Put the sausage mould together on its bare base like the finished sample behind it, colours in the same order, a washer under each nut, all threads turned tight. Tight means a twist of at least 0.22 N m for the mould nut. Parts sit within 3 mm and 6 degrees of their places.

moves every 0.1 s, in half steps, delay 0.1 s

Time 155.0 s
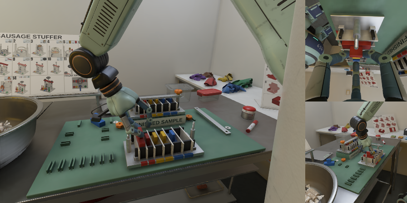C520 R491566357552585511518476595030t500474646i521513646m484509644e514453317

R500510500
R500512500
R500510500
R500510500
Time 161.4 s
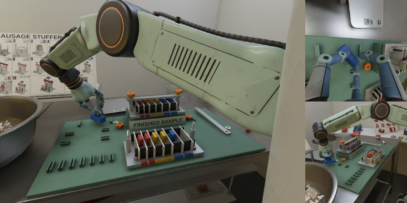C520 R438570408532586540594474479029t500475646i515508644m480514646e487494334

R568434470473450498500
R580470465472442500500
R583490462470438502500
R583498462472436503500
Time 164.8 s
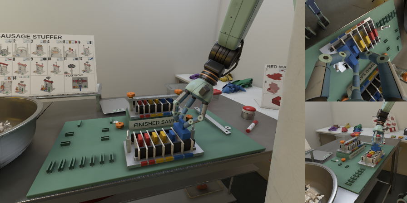C520 R524562367448584485437474573030t500474646i515508644m478512646e553442319

R500510500
R500510500
R500512500
R500512500
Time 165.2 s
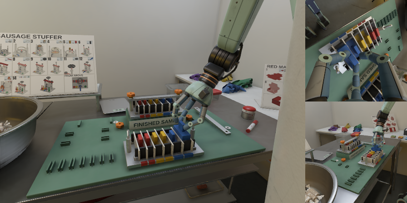C520 R524564367448584485437474573030t500474646i515508644m478512646e553443321

R500510500
R500508500
R500510500
R500510500
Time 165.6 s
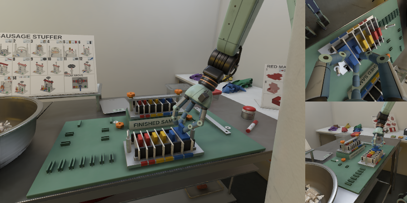C520 R524567367448584485437474573030t500474646i515508644m478512646e553444323

R500510500
R500510500
R500510500
R500510500
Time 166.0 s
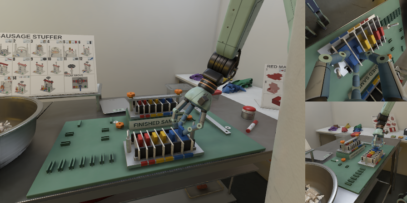C520 R524569367448584485437474573030t500474646i515508644m478512646e553445325

R500510500
R500510500
R500510500
R500508500
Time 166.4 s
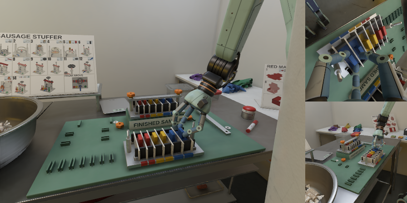C520 R524571367448584485437474573030t500474646i515508644m478512646e553446326

R500504500
Rt500506498m504495498
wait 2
Rt500503499m502497499
Rt500499500m500499500
Rt500498500i502501500m498501500
Rt500498500m498501500
Ri502501500
Rt500499500
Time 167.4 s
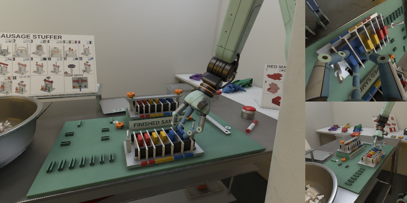C520 R524572367448584486437474573034t500472646i517509644m477514646e553446327

R502488501
R502468501t500501500i503502501
R497456503501500498500t500501500i505503501
R488456505503500497500i505503502
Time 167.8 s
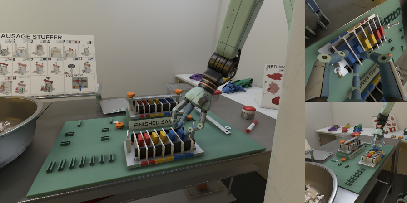C520 R524568367449585486437474573036t500472646i519510644m476514646e553445325

R486470507t500499500i504503501
R492488504i503502501
hold
hold
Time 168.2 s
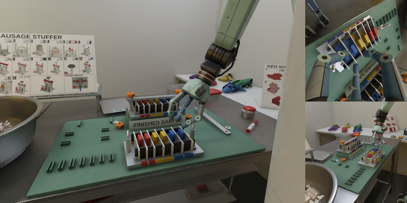C520 R522562368450585487436474572040t500471646i523513646m476514646e552442319

Ri501501501
Rt500482501i494497501m506496501
Rt500479502i487493495m513492494
Rt500480501i487492494m513492494
Rt500483499i487492493m513493493
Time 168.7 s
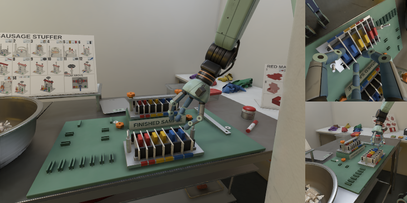C520 R522562368450585487436474572042t500457648i519511646m481510646e552442319

Ri489494495m511494495
Ri490494496m510495496
Ri491495495m509495495
Ri490495495m510495495
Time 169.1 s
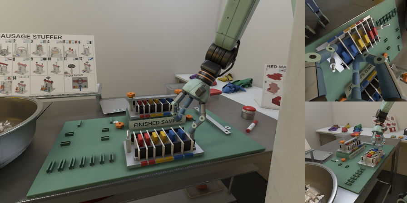C520 R522563368450585486436474572033t500441647i506503640m494502639e552443319

Ri489496494m511496494
Rm511497494
Ri488497493m512497493
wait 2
R478490511505498497500m512498493
